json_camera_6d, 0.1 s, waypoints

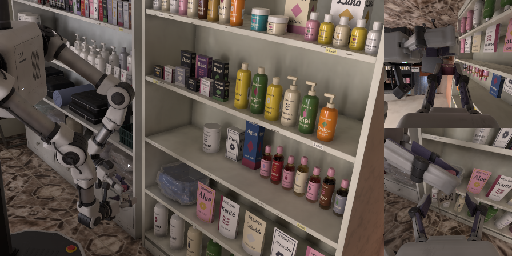R -271 292 1766, 48 -17 86, 87 4 -48, 76. L -278 243 1747, 73 57 -37, 58 -25 77, 26. Camera 1508, 4 -92 -38
{"right": {"position": [-0.271, 0.292, 1.766], "rotation": [-0.048, -0.986, -0.162, 0.875, 0.037, -0.484], "gripper": 0.076}, "left": {"position": [-0.278, 0.243, 1.747], "rotation": [-0.349, 0.780, 0.520, 0.584, -0.253, 0.771], "gripper": 0.026}}

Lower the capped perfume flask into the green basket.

{"right": {"position": [-0.289, 0.295, 1.732], "rotation": [-0.044, -0.984, -0.172, 0.874, 0.045, -0.483], "gripper": 0.076}, "left": {"position": [-0.262, 0.222, 1.790], "rotation": [-0.374, 0.781, 0.501, 0.490, -0.293, 0.821], "gripper": 0.016}}
